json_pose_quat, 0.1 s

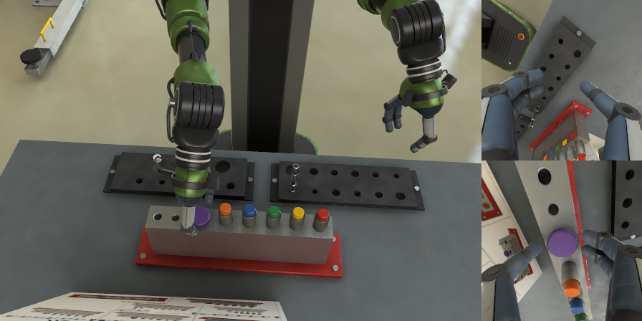R 636 -123 141, -2 0 -100, -99 14 2, 55, tips 0 -37 145, 12 35 147, -12 35 146. L 442 292 187, 0 0 -100, 87 49 0, 50, tips 0 34 146, 12 -33 147, -12 -33 147. Base. Camera 1093 -9 861, -64 -4 -77, -7 100 0
{"right": {"position": [0.636, -0.123, 0.141], "rotation": [0.006, 0.654, -0.756, -0.007], "gripper": 0.055, "thumb": [0.000, -0.037, 0.145], "index": [0.012, 0.035, 0.147], "middle": [-0.012, 0.035, 0.146]}, "left": {"position": [0.442, 0.292, 0.187], "rotation": [0.002, 0.504, 0.863, -0.001], "gripper": 0.050, "thumb": [0.000, 0.034, 0.146], "index": [0.012, -0.033, 0.147], "middle": [-0.012, -0.033, 0.147]}, "base": [0.000, 0.000, 0.000]}

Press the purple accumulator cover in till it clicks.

{"right": {"position": [0.632, -0.122, 0.154], "thumb": [0.000, -0.037, 0.146], "index": [0.012, 0.036, 0.147]}, "left": {"index": [0.012, -0.033, 0.146]}}
